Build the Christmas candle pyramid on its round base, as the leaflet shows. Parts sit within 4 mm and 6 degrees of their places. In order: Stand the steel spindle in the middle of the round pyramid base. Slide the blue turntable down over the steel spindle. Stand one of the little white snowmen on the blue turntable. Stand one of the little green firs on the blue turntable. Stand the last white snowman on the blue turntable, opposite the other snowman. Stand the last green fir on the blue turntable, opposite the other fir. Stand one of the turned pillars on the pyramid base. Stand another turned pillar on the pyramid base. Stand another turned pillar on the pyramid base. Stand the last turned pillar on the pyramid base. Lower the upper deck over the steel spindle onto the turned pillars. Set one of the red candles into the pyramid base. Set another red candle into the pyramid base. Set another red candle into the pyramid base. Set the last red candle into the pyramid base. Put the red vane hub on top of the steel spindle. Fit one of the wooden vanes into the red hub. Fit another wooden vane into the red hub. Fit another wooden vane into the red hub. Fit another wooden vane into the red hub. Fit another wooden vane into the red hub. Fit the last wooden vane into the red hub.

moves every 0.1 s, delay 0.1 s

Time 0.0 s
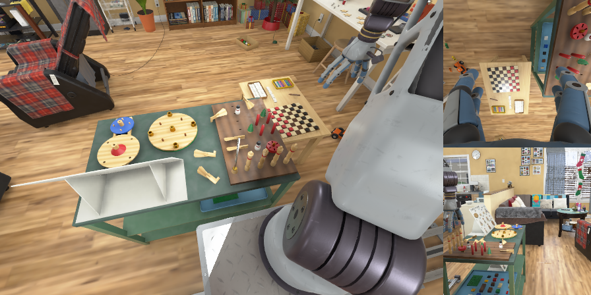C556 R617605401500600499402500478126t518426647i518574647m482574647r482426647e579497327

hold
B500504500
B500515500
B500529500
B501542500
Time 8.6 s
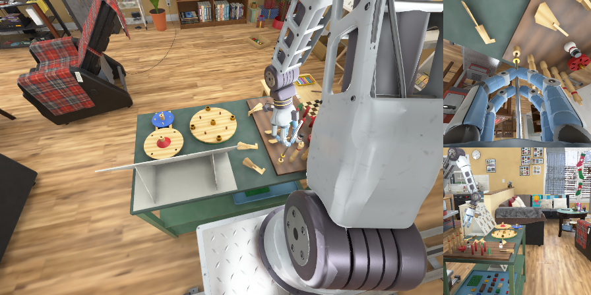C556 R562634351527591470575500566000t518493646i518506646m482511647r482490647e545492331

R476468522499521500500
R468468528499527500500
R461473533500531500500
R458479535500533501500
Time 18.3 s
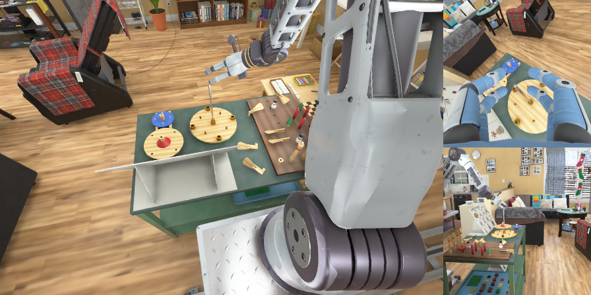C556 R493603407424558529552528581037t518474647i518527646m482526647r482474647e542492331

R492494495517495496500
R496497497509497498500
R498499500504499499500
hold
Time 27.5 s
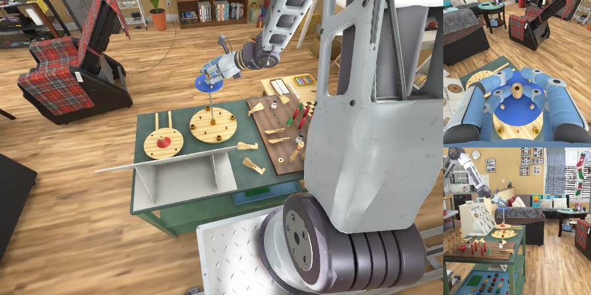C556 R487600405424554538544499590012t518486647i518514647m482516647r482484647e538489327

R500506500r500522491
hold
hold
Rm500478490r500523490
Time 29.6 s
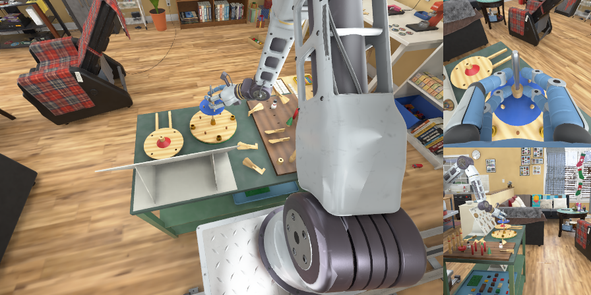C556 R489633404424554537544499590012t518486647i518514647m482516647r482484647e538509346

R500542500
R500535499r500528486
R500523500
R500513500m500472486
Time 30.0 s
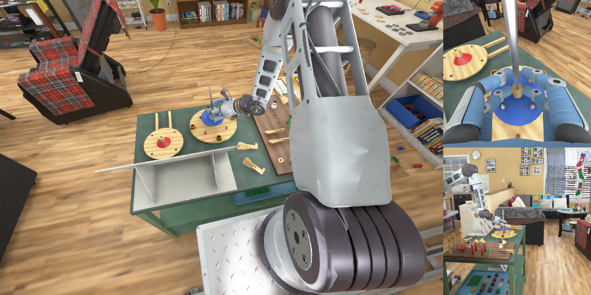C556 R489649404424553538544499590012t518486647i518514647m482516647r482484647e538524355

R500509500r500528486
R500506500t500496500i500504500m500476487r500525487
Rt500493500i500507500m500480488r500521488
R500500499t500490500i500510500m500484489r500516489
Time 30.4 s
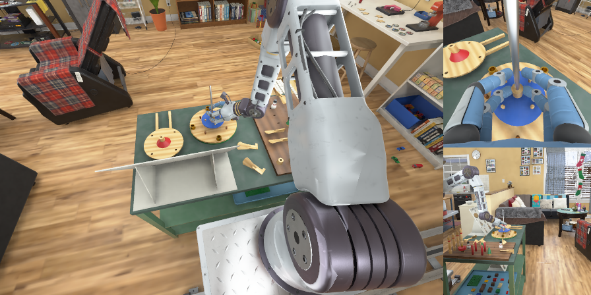C556 R489653404424553538544499590016t518484647i518516647m482516647r482485647e538528357

Rm500485490r500514490
Rm500486492r500512492
Rm500487493r500510494
Rm500488494r500509495
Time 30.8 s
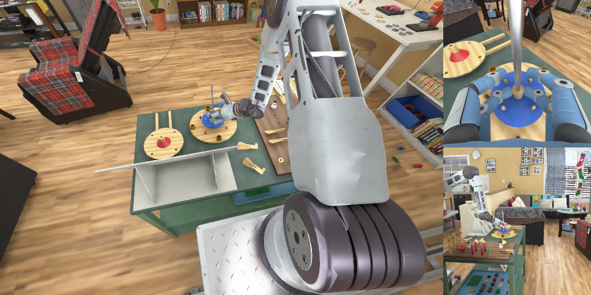C556 R488654404424553538544499590032t518476647i518524647m482518644r482485643e538528357

Rm500489496r500507497
Rm500490497r500505498
Rm500491497r500504499
Rm500493498r500502500
Rt500499500i500501500m500496499r500499501
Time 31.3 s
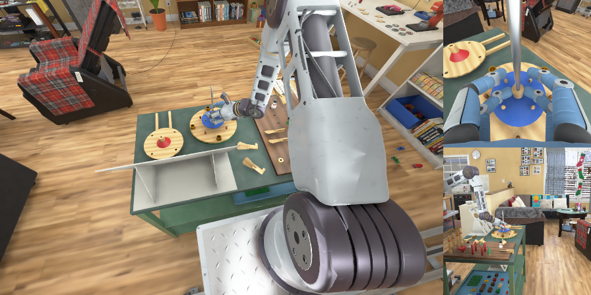C556 R488653404424553538544499590033t518475647i518525647m482518644r482484643e538528357

Rm500497500r500498501
Rt500499500i500501500m500499500r500496501
Rm500501500r500495501
Rm500502501r500493502
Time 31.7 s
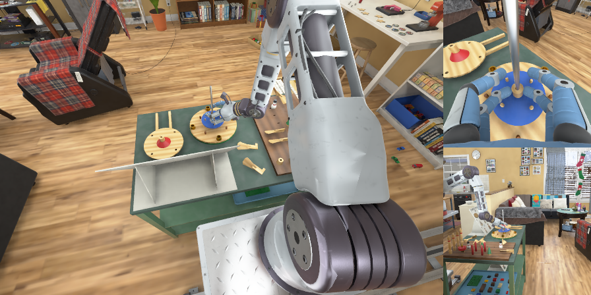C556 R489653404424554538544499590035t518475647i518525647m482518644r482482644e538528357

Rm500504501r500494502
Rm500505502
Rm500506502
hold
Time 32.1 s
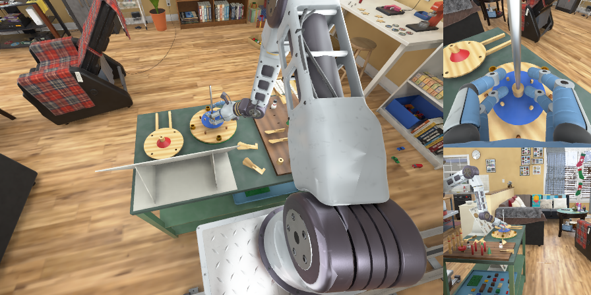C556 R489653404424554538544499590035t518474647i518526647m482521646r482475646e538528357

R501500500m500503500
R502498499
R506495497
R511491494
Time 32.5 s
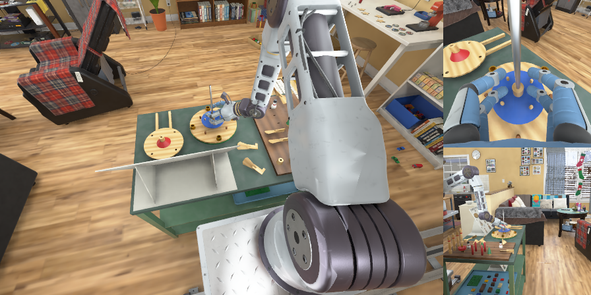C556 R489653404424554538544499590035t518474647i518526647m482526647r482475647e538528357

R518487493t500501500i500499500m500499500
R524483492499499499500
R531484496497498496500
R537488504495496490500
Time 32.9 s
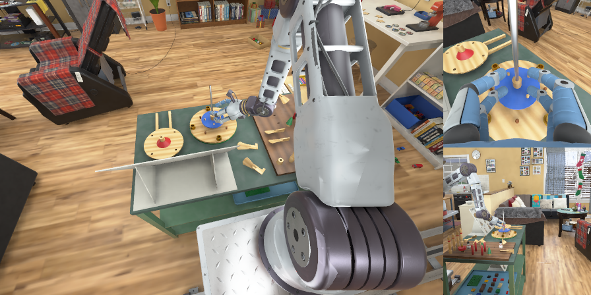C556 R495649402425554538544499590035t518475647i518525647m482526646r482475647e544522354

R542494514494494485500
R545499521492493481500
R547502526492492479500
R547503528493492478500
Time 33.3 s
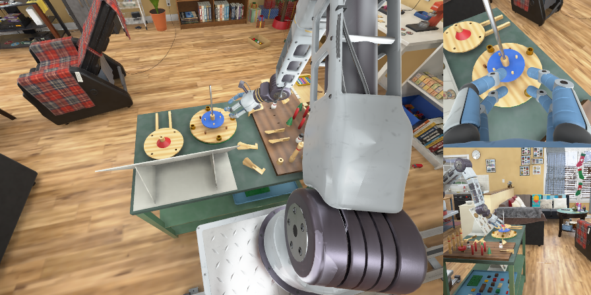C556 R514645406435571526536500593033t518475647i518525647m482525646r482475647e552515350

R546504528493492477500
R546505528493492476500
R547505528494491475500
R549505529495491474500
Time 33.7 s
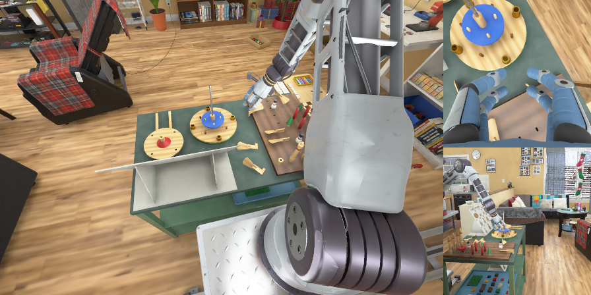C556 R536647418460591511524499597033t518475647i518525647m482525646r482475647e554517351

R551506530495491473500
R548507528496491474500
R541506524497492477500
R531505517498494483500
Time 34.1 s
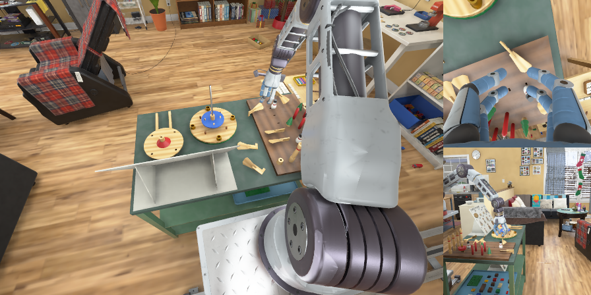C556 R559650430496600501510499599033t518475647i518525647m482525646r482475647e554527356

R518504510499497490500
R508502504499498494500
hold
hold
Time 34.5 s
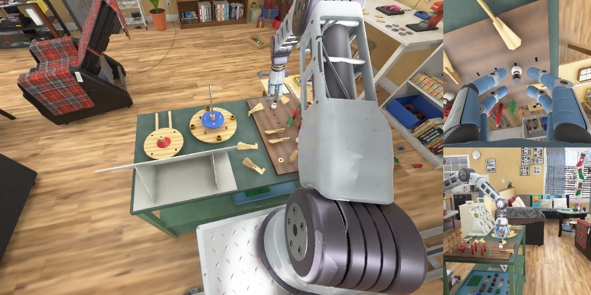C556 R569651436514599499504500600033t518475647i518525647m482525646r482475647e553534359

hold
hold
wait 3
R500504500
R499509500
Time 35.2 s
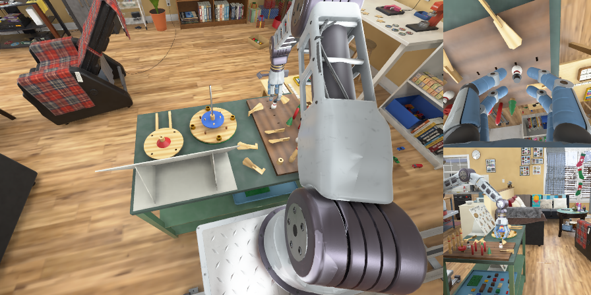C556 R569651436514599499504500600033t518475647i518525647m482525646r482475647e553534359

R499517499
R499522499
R499525499
R500522500t500502500i500498500m500499500r500502500
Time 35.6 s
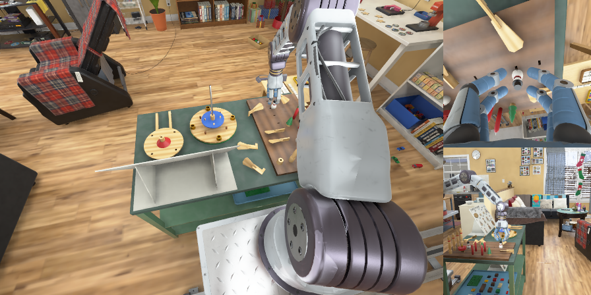C556 R569656435514599499504500600033t518475647i518525647m482525646r482475647e553538361

R500516500t500505500i500495500m500496500r500505500
R500510500t500505500i500495500m500496500
R500505500i500496500m500496500r500505500
Rt500503499i500495499m500496499r500504499
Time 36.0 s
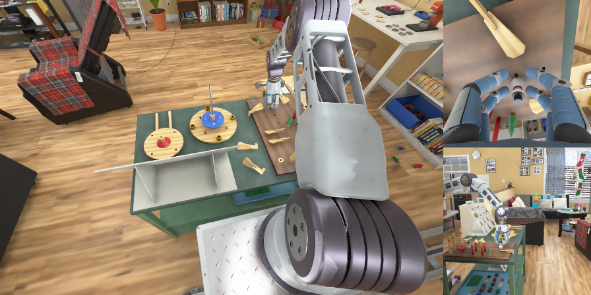C556 R568665435514599499504500600026t518479647i518521647m482522646r482478647e553544362

Rt500507498i500490497m500491498r500509497
Rt500502500i500498500m500498500r500502500
Rt500503501i500498501m500497501r500503501
Rt500499501i500501501m500500501r500500501
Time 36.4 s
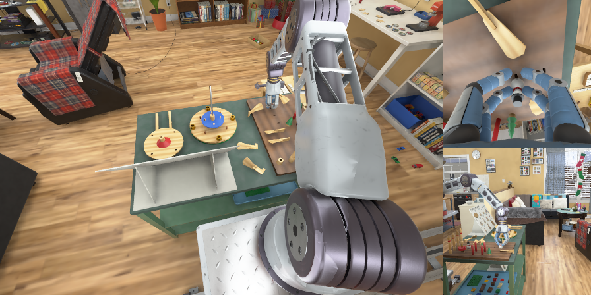C556 R568665435514599499504500600013t518485645i518514645m482516645r482484645e553544362

Rt500505499i500493498m500493498r500507498
Rt500506497i500490496m500491496r500509496
Rt500506498i500491497m500490497r500510497
Rt500497501i500505502m500499501r500500501
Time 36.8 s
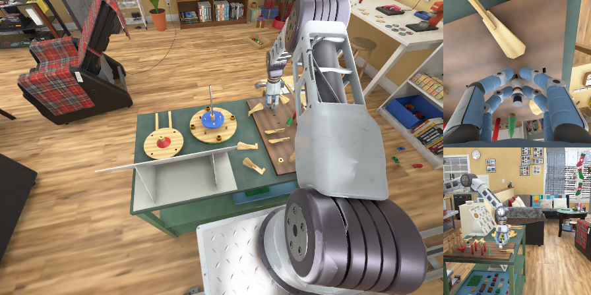C556 R568665435514599499504500600005t518488645i518510645m482515646r482485646e553544362

Rr500500501
Rt500496502
Ri500503501
R500500500m500498500r500502500
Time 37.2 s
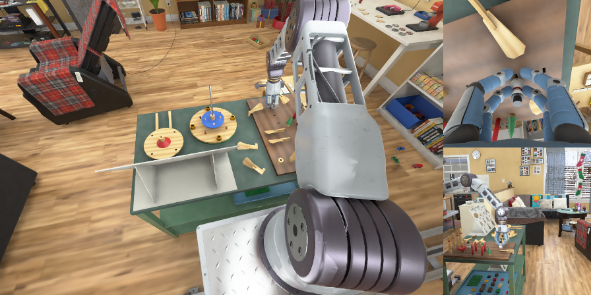C556 R568665435514599499504500600012t518486646i518514646m482516647r482484647e553544362

R500499500
R500496500m500497500
R500492500m500497499r500503499
R499486500
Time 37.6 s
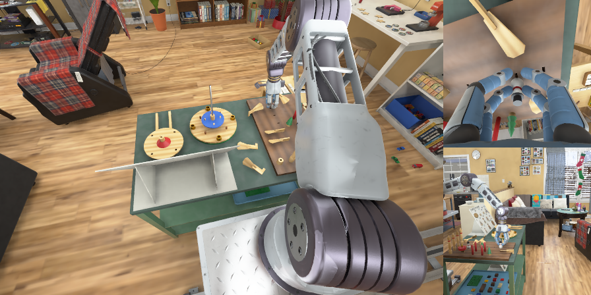C556 R568664435514599499504500600013t518486647i518514646m482515648r482484647e553543362

R498482499500501500500
R493479499500505500500
R484480497500511500500m500497499r500504499
R472482494500518500500
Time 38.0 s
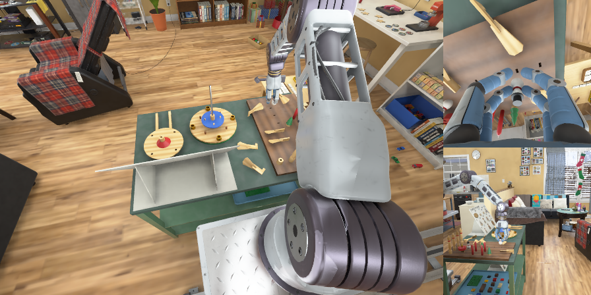C556 R566656435514599499509500600013t518486647i518514646m482515647r482484647e552538360

R459487491500527501500m500497498
R448490490500534501500m500496498r500504498
R443493489500538500500
R441494488500539500500r500504498
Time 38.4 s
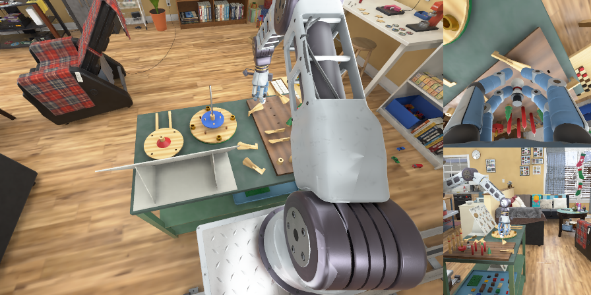C556 R547650431512599493550500587013t518486647i518514646m482515647r482485647e543532359

R440494488500539501500
R440493488500540501500
R441494488499540501500r500505499
R441494488499539501500m500495499
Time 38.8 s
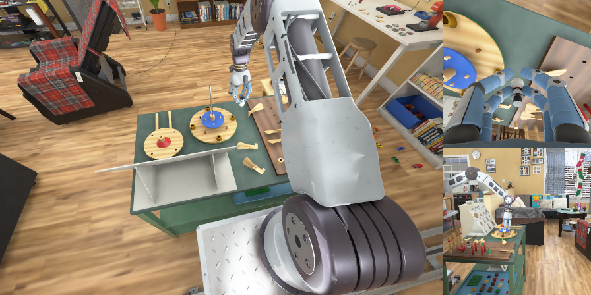C556 R524648426507599488587499550013t518486647i518514646m482515647r482485647e530530357

R442494488500539500500
R446496488500536500500
R455501490500531501500m500495498
R466505493500523501500r500505498
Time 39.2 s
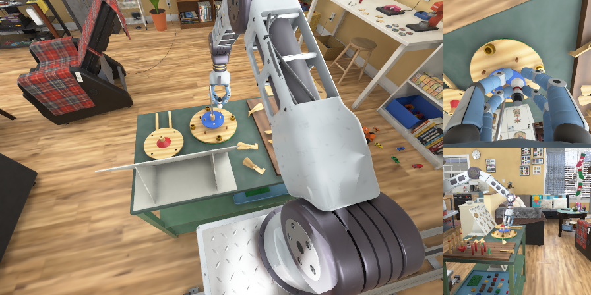C556 R496646420499599486599499489013t518486647i518514646m482515647r482485647e519529354

R480508496500514500500
R490509498500507500500m500495498
R497507499
R499504500
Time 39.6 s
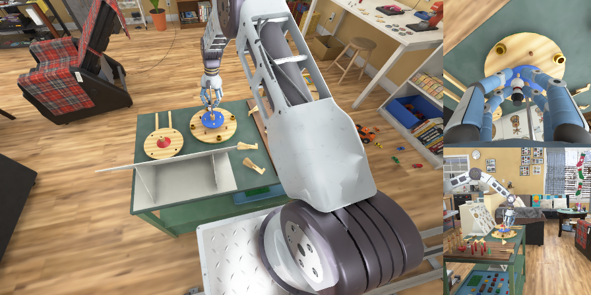C556 R488649418496599487596499470013t518486647i518514646m482515647r482485647e514531354

hold
Rm500494498r500506498
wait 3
R502502500
R503504501
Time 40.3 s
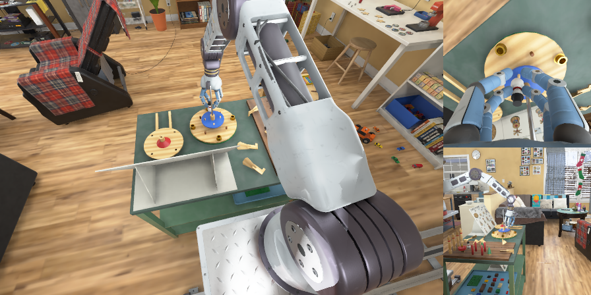C556 R488650418496599487596500471013t518486647i518514646m482515647r482485647e514531354

R503506501
R502507501
R502507500
R501505500
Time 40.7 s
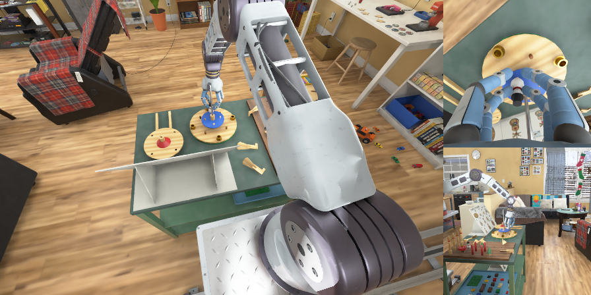C556 R489653419496599487596500471013t518486647i518514646m482515647r482485647e514533355

Rm500493498
Rr500507497
hold
hold
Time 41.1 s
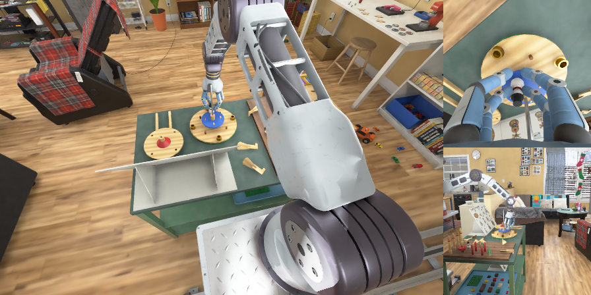C556 R489653419496599487596500471013t518486647i518514646m482515647r482485647e514534355

hold
R500502500
R500504501r500507498
R500505501
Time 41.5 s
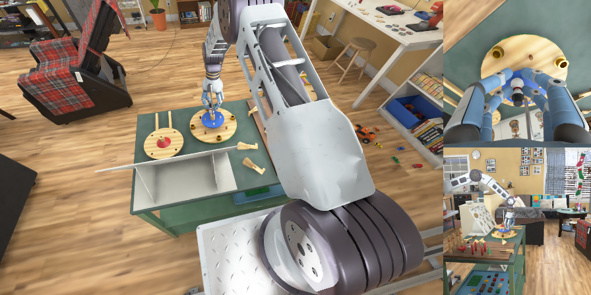C556 R489654419496599487596500471013t518486647i518514646m482515647r482485646e514534355

R500504500t500498500i500502500m500494498r500505498
Rt500495500i500506500m500499498r500501498
R500501500t500492500i500508500m500503498r500497498
Rm500504498r500496499
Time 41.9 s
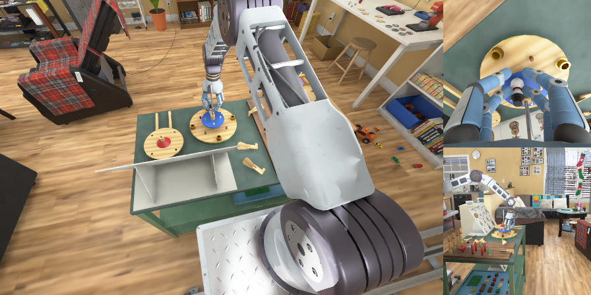C556 R489655419496599487596500471019t518482647i518518646m482516646r482484646e514535356

Rm500504499r500495500
Rm500505501r500495501
Rm500504502r500496501
hold
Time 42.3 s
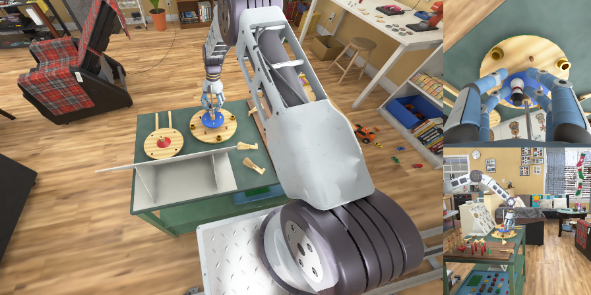C556 R489655419496599487596500471029t518477647i518522647m482521645r482479646e514535356

Rr500499501
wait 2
R500498500
R500495501t500498500i500502500m500502500r500498500
R501488503t500497500i500503500m500503500r500496500
R504482505500499500500t500497500i500503500m500503500
